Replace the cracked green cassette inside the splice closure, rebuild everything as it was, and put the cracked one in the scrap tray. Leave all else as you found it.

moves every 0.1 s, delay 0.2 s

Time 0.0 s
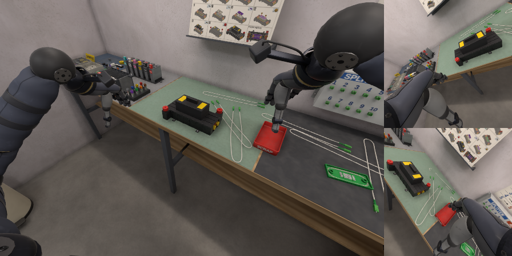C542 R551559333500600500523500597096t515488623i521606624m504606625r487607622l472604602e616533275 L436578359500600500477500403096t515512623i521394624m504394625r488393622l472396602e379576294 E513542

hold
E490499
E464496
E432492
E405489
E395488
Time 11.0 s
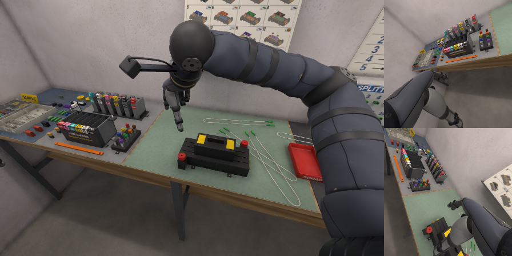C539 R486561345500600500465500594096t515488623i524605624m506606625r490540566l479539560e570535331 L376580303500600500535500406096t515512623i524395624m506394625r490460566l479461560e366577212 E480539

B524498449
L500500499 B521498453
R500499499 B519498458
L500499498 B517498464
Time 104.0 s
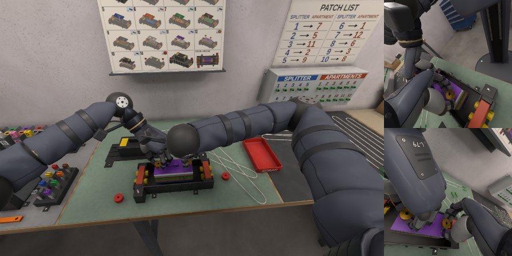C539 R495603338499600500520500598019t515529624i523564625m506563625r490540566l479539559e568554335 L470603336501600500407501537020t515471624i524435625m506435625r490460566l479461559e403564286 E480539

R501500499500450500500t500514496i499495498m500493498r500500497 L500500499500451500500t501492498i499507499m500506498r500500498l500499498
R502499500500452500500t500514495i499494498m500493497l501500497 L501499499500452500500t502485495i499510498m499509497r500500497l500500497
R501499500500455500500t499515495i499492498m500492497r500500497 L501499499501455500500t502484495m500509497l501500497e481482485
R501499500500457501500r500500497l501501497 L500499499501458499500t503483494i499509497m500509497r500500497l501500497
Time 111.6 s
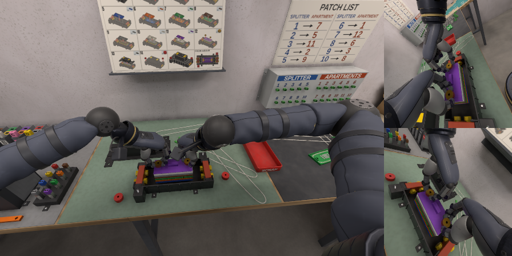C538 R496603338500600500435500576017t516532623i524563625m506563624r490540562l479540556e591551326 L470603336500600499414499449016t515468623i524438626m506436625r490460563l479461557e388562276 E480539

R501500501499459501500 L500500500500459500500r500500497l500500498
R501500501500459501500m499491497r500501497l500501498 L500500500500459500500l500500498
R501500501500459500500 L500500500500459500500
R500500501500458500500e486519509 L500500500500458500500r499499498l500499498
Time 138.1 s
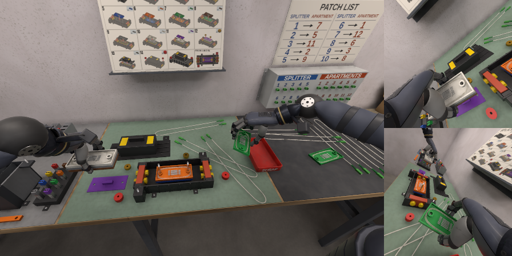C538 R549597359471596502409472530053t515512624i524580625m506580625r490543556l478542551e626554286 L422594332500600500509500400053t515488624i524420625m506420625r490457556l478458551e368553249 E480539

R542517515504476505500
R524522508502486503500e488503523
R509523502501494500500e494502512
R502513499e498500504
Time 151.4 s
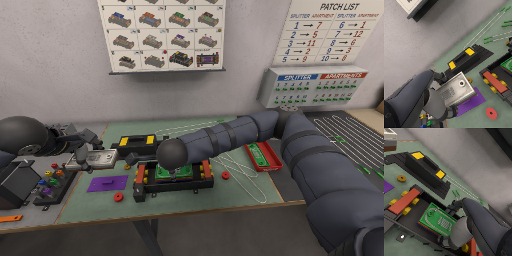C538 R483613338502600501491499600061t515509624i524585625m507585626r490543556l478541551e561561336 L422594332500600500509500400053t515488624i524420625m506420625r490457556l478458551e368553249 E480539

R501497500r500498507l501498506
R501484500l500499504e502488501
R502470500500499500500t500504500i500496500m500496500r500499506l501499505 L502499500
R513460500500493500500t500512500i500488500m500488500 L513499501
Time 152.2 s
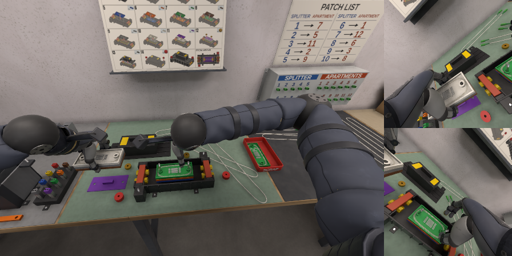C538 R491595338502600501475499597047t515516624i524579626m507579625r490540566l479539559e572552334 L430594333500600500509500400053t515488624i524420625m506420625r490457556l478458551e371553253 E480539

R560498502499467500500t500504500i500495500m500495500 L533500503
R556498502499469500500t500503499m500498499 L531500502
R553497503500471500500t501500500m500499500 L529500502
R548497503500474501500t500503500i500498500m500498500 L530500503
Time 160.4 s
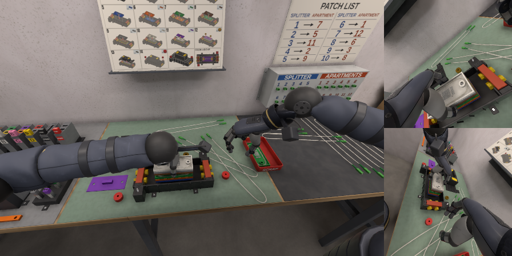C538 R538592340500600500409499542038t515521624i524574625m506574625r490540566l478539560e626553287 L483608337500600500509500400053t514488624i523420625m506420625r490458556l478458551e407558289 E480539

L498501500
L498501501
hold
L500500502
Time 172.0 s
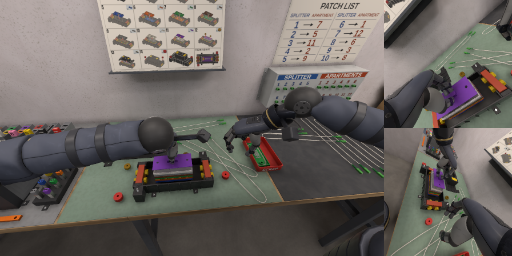C538 R538592340499600500409499542038t515521624i524574625m506574625r490540566l478539560e626553287 L482599338500600501506501400007t515465624i524443625m506443625r490457556l478458551e406553289 E480539

hold
hold
Lt501485495m500509495
Lt501489497i499506498m500507497
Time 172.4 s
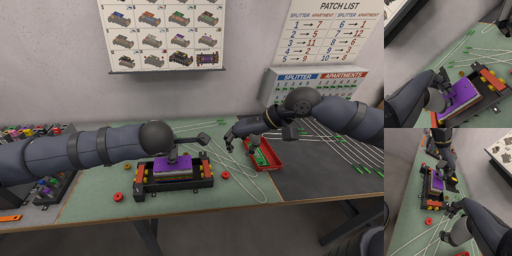C538 R538592340499600500409499542038t515521624i524574625m506574625r490540566l478539560e625553287 L483601338500600500506500400007t515465624i524443625m506443625r490457556l478458551e406553289 E480539

L500504500t500496499i500502499m500502499
L500507500t500501500i500499500m499499500
L500505500t500502500i500497500m499498500
Lt500503500i500496500m500497500
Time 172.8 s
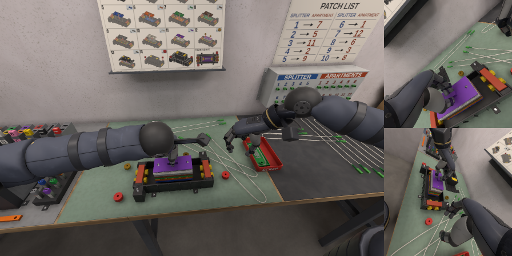C538 R538592340499600500409499542038t515521624i524574625m506574625r490540566l478539560e626553287 L483602338500600500506500400009t515467624i524442625m506443625r490457556l478458551e406554289 E480539

Lt500504500i500496500m500496500
Lt500505500i500494500m500493500r500502504l500502504
Lt500503500m500494500r500501504l500501503
Lm501496500r500502507l501502506
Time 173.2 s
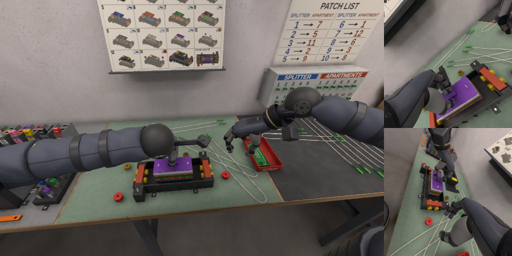C538 R538592340499600500409499542038t515521624i524574625m506574625r490540566l478539560e626553287 L483602338500600501506501400016t515470624i524438625m506439625r490457556l478458551e406555289 E480539

R498500501 L499498500t500503500i500496500m501496500
R488502506 L495488500t500508500i500492500m501492500r500500504l500500503
R476505512 L488479502500499500500m500493500r500500502l500500502
R464508519 L470485507500496500500r500500502l500500502e481490489
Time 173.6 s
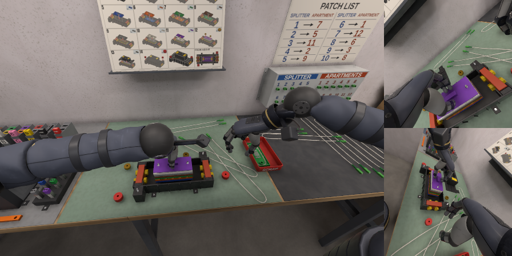C538 R537592340499600500409499542038t515521624i524574625m506574625r490540566l478539560e625553287 L482602338500600500506500400026t515473624i524433625m506433625r490459563l479461557e406555289 E480539

R455510524 L452498511499494500500e469497481
R449511526 L443505513500493500500r500500502e466503477
R448511526 L441508513500493499500e468505475
R450511526 L442509512500493500500
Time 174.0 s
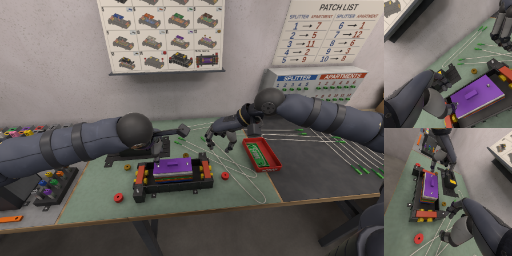C538 R520597349500600500409500541038t515521624i524574625m506574625r490540566l478539560e616554303 L467598341500600500513500401038t515480624i524427625m506427625r490459565l478461559e398553284 E480539

R452513525 L445510512500493500500
R460522521 L454519510500494500500
R471530515e472510517 L465528508500495500500
R485530509e485510508 L481530504
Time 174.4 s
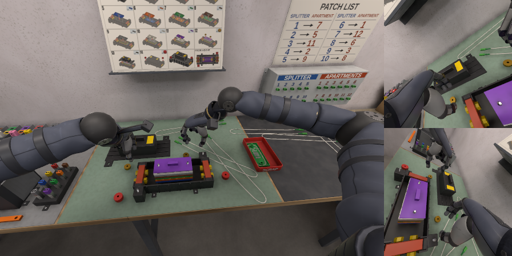C538 R499602360500600500409500541038t515521624i524574625m506574625r490540566l478539560e598556321 L442602347501600500523500403038t515480624i524427625m506427625r490459566l478461559e385555273 E480539

R496525503e493508503 L494525501
R501515500 L500515500
L501504500
hold
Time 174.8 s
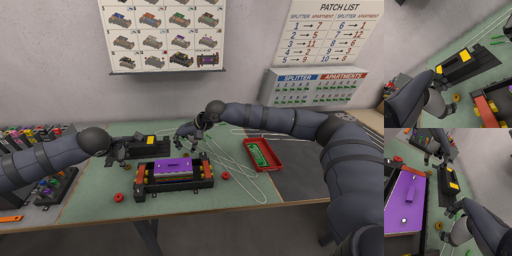C538 R493614364500600500409500541038t515521624i524574625m506574625r490540566l478539560e590561326 L435615348501600500526500404038t515480624i524427625m506427625r490459566l478461559e382561269 E480539

hold
hold
hold
R500508500 L500508500
R500515500500500499500 L500515500
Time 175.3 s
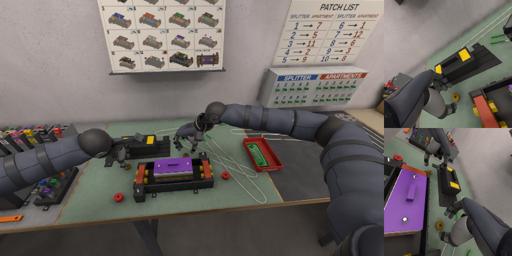C538 R493615364499600500409499542038t515521624i524574625m506574625r490540566l478539560e590561326 L435615349501600500526500404038t515480624i524427625m506427625r490459566l478461559e382562269 E480539

R499516500 L500517500
R499513500t500504500i500496500m500496500 L500513500500500501500t500496500i500503500m500504500
R500512499t500512500i500488500m500489500 L500512500t500488500i500511500m500512500
R501511499i500488500m500489500 L500510500e501502501
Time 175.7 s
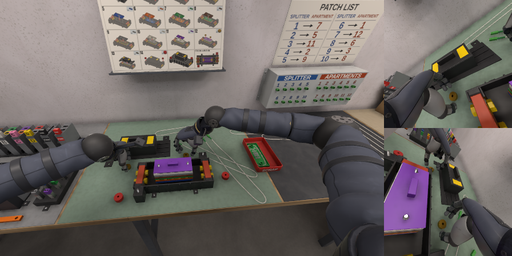C538 R493620364500600500409500542038t515521624i524574625m506574625r490540566l478539560e589564326 L435620349500600500526500404038t515480624i524427625m506427625r490459566l478461559e382565269 E480539

R500506500t500502500i500499500m500499500 L500506500t500498500i500502500m500501500
Rt501507498i499497499m500498499r500500498l501500499 Lt500496499i499501500m500501499r500500499
Rt501514496i499494498m500495498r500500497l501500497 Lt501489497i499503499m500504498r500500497l501500498
Rt502519494i499490497m499491497r500500497 Lt502481495i499509498m500510497
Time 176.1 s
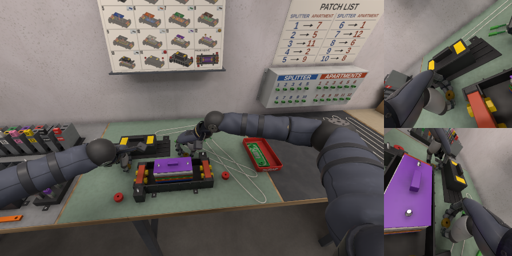C538 R493623364500600500409500542020t515529625i524564626m506564625r490540566l478539560e589565326 L435623349500600500526500404020t515471625i524436625m506436625r490459566l478461559e383565270 E480539

Rt501516495r500500497l501500497 Lt501487496i499507498m500507498r500500497l501499497
Ri498490497m499492497r500500497l501500498 Lt500490497r500500497
Rt501510497i499493498m500495498r500500497l501500498 Lr500500497l500500498
Rm500496499r500500497l500500498 Lr500500497l500500498
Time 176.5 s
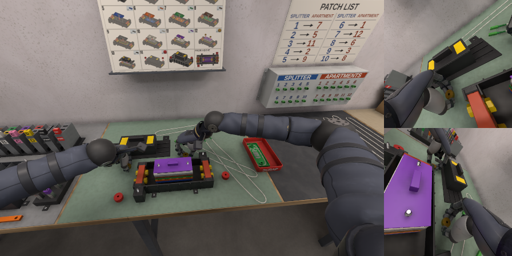C538 R493624364500600500409500542016t515532624i524564625m506564624r490540563l479539557e589565326 L435624349500600500526500404017t516468624i524436625m507437625r490459563l479460557e383565270 E480539

Rl500500498 Li499505499r500500497l500500498
Rr500501497l500500498
R500498500 L500497499t501489497r500499497l500499498
R500486500 L500484499
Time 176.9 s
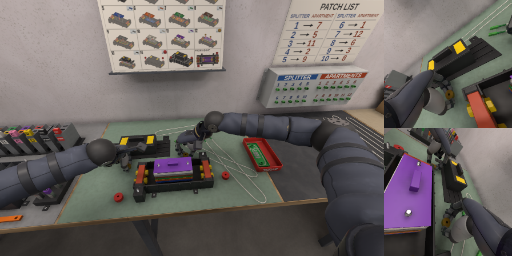C538 R493624364500600500409500542017t515532624i524564625m506564625r490540559l479539554e589565326 L435624349500600500526500404017t515469624i524436625m507437625r490459559l479460554e383565270 E480539

R500471500r499501499l500501499 L500469500
R500459499 L500457500i499506498r499499498l500499498
R500454498500499500500e502481501 L502452499500499500500e500474502
R501454494500494500500r500501499l500501499e502480500 L512453496500498500500e503474507
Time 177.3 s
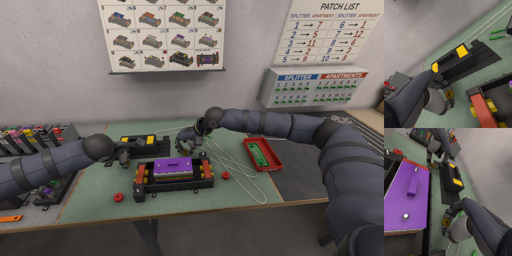C538 R493615364500600500409500542017t515532624i524564625m506564625r490541557l479540552e590561326 L435615349500600500526500404017t515469624i523436625m507437625r490459557l478459552e382560269 E480539

R502458489499486500500e503483500 L525460491500497500500e511479513
R503473480499475500500 L542476485500494500500e521485521
R504488472500466500500t501513497i498492498m500494498r500501499l500501499 L556491481500492500500
R504498469500462500500t502514495i498491497m500493497 L560499480499491500500t501487496m499506497r500499500
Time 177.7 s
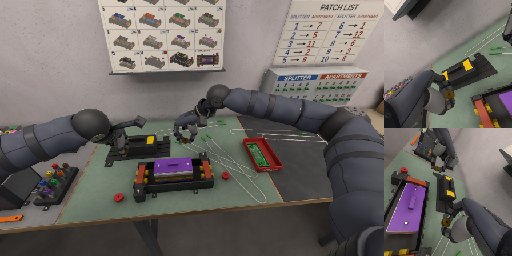C538 R493597360500600500404500527017t515532624i524564625m506564625r490542556l478541551e591555326 L443596346500600500530500405017t515469624i523436625m507437625r490458556l478458551e387551275 E480539

R504500469499461500500t502516495i498490497 L555501482500492500500t501485495i499507498m499507497
R503501469499463500500 L539507486500495500500t501484495i499508498m499508497
R502502472499466500500e490503505 L521512492500497500500
R501508479500475500500 L508509497t501487496i499507498m500507498
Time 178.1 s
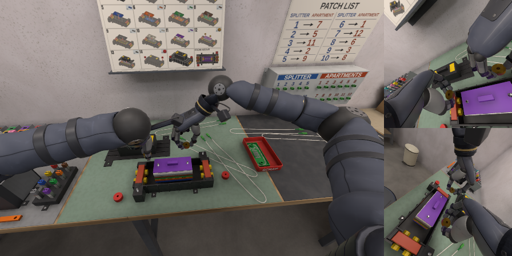C538 R495594348500600500402500478016t515532624i523564625m506563625r490543556l478542550e589557326 L465595338500600500541500409017t515469624i523436625m506437624r490457556l478458551e399550285 E480539

R500512488500486500500 L502503499t501490497i499506498m500505498
R500509495499494499500t501511497i499493498m500496499
R501503499499498499500
Lt500489497
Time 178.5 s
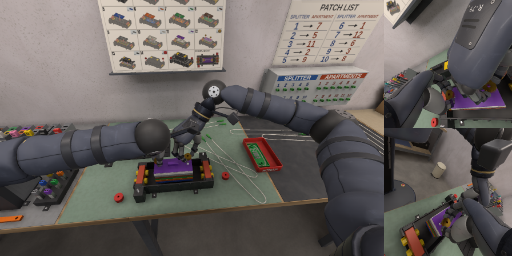C538 R496598339499600500418500443016t515532624i523564625m506563624r490543556l478542550e587560328 L471599336500600501544501410017t515468624i523436625m506438625r490457556l478458551e405552288 E480539

R500500499m500496498
hold
hold
hold
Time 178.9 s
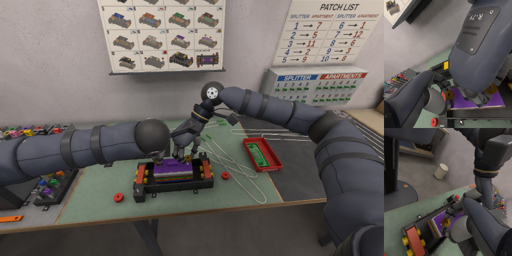C538 R496599339500600500419500442017t515531624i523564625m506563625r490543556l478542550e586560328 L471599336500600500543500410017t515469624i523436625m506438625r490457556l478458551e404552288 E480539

R500504500 L500504500
R500508500 L499508499499500500500
R500509500 L499510499
R500508500501500500500 L500508500
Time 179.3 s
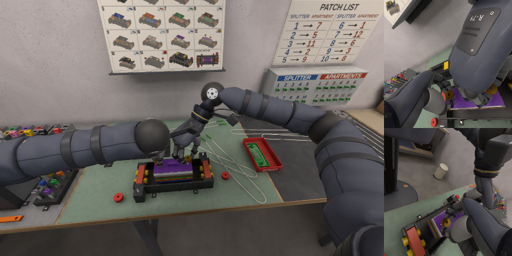C538 R496600339500600500419500442017t515531624i523564625m506563624r490543556l478542550e586560328 L471600336500600500543501410017t515469624i523436625m506438625r490457556l478458551e404553288 E480539

R500505500 L500505500
hold
Rt501513496i499492498m500495498 Lt501488497
R500501500t501511497i499493498 Lt501486496m500506498
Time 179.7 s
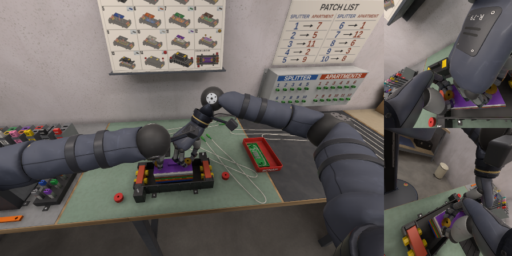C538 R496603339500600500419500442017t515532624i523564625m506563624r490543556l478542550e586562328 L471603336500600500543500410017t515469624i523437625m506438624r490457556l478458551e404555288 E480539

Rt501513496i499492498 Lt501484495i499507498m500507498
Rt501514496i499491498m500494498 Lt501483494i499508498m500507497
Rt502516495i499490497m500493498
R500500500500502500500 L500500500500502500500t501484495
R500500500500503500500 L500499500500503500500
R500500500500500500500 L500499501500500500500
R501500500500501500500t501511497i499494498m500496498 L500500501500501500500t500490497i499506498m500505498
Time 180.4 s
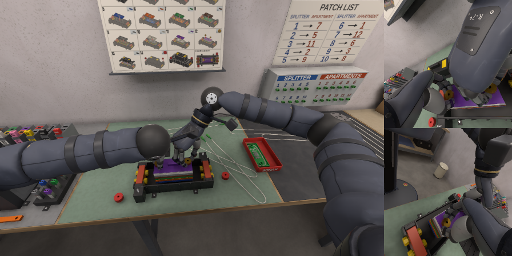C538 R495603339500600500418500443016t515532624i524563625m506563625r490543556l478542550e586562328 L471603336500600500542500409016t515468624i523436625m506438624r490457556l478458551e404555288 E480539

R501500500500520500500 L500500500500520499500e483497490
R501500500500541500500 L500500500500541499500t500488497
R500500499500548500500t502512496i499492498m500494498 L500500499500547500500t501485496
R500500500500546501500t503514496i498491498m499493498 L500500500500545500500t501484495i499507498m500507498
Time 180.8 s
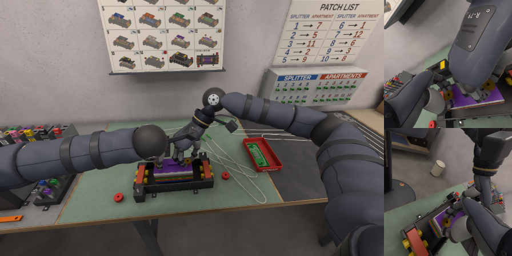C538 R496603339500600500411500454017t514532624i524564625m507564625r490543556l478542550e589561326 L471603336500600499530499405017t515469624i523437625m506438624r490457556l478458551e401554286 E480539

R500500500500543501500t503516495i498491497m499492497e512491492 L500500500500544499500t501484495i499508498e477498482
R500500500500541500500 L499500500500542499500e483494486
R500500500500541500500e495500503 L500500501500541499500
R500500500500541500500m500494498 L500500501500541499500
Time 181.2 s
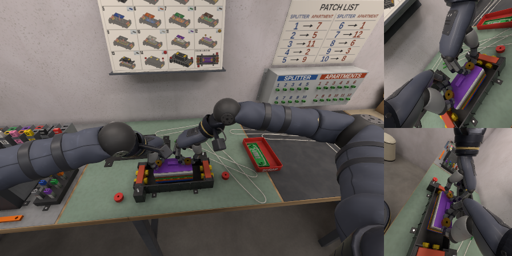C538 R496603339500600500402500521016t515532624i524564625m506563625r490543556l478542550e598558321 L470603336500600499463499407017t515468624i523436625m506438625r490457556l478458551e389554277 E480539

R500500500500541500500 L500500501501540500500
R499500500500541500500 L500500501501541500500
R499500501500544500500 L500500501500545500500e518525514
R499500501500548500500 L500500501500548500500
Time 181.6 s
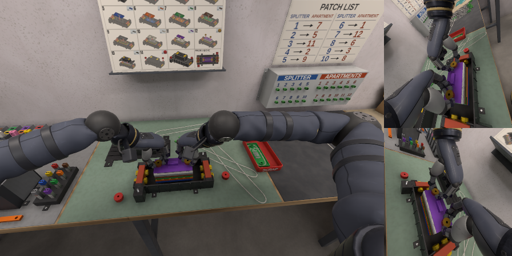C538 R496603338500600500432500573016t515532624i523564625m506563625r490543556l478542550e594558324 L470602336500600500416500445016t516468624i524436625m506438625r490457556l478458551e387556275 E480539

R499500501500551500500e446495520 L500500501500551500500
R499500501500549500500t502513496i499493498m500495498e449479517 L501500500500550500500t499488496i499506498m500505498
R500499501501533499500t501504499i500498500m500498500 L501500500500533500500t499496499i500502499m500502499
R500498501500511499500t500499500i500501500m500501500e488482503 L500499500499510501500t500501500i500499500m500499500e511501507
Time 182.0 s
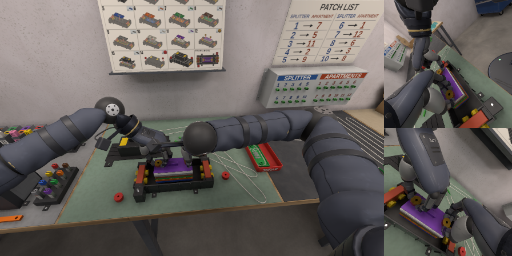C538 R495603338499600500496500600016t514532624i523563625m506563625r490543556l478542550e575559333 L470603337500600500401500513016t516468624i524436625m506438625r490457556l478458551e397564283 E480539

R500499501499482500500t500498500i500503500m500502500e517479495 L500499500499482501500t500502500i500498500m500498500
R501500500499458500500t501498500i500504500m500504500 L500500499500459501500t500503500i500497500m500497500
R501500499500450499500t500499500 L500500498500450501500t500503500i500496500m500496500e464494475
R501500499500450500500 L500500498500451500500i500498500
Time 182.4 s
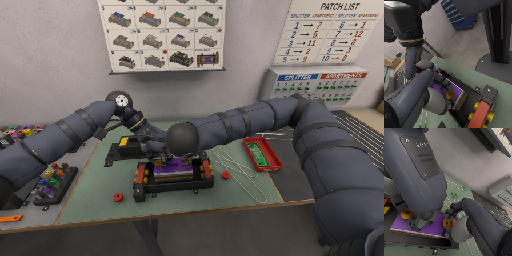C539 R495602338500600500513500599021t514528624i523564625m506564625r490543556l478542550e570550334 L470602337500600499404501529020t516471624i524435625m506437625r490457556l478458551e401564285 E480539

R501500500499452500500t500498500m500501500r500499502l500499501 L500499499501454500500t500502500m500497500r500500501l500500501
R501500501500456501500m500501500r500500503l500498504 L501500499500457500500t499502500r500502504l500502504
R501500501500458501500t501498500i500501500m500501500r500499503l501497504 L501500499500459500500r500501503l500501503e493495494
R501500500499459501500m500501500r500498506l501499505 L500500500500460500500m501499500r500502506l500501504e502515500
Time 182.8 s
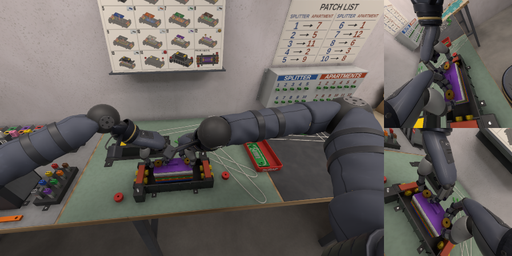C538 R495602338501600500437501578025t514527624i524568625m506567625r490542557l478541551e593551325 L470602336499600500413500451027t516473624i524432625m506433625r490457556l478458551e387558275 E480539

R500499501499459501500m500501500r500499504 L500500500500460499500r500501505e510527505
R500500501500460501500t500499500r500500504l500500502 L500500501500459500500r500500504l501502504
R500500501500461501500r500501503l500500502 L500500501500459500500r500499503
R500500501500460501500t500502500i500498500m500498500r500499504l500499503e489515507 L501500500500460500500t500498500i500501500m500502500r500500503l501501503
